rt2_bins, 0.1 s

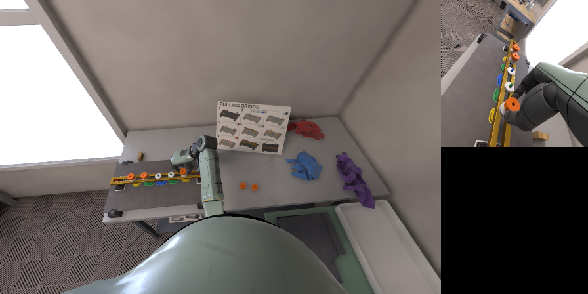R 529 280 137, 1 4 -100, -2 100 4, 13, tips 20 35 148, 21 81 150, 8 54 75, -13 51 68. Base. Head 10 53. Camera 103 13 948, 60 10 -80, 17 -98 0

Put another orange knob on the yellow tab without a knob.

0 128 128 128 128 128 100 255 128 128 128 128 128 128 128 128 128 128 128 128 128 128 128 128 128
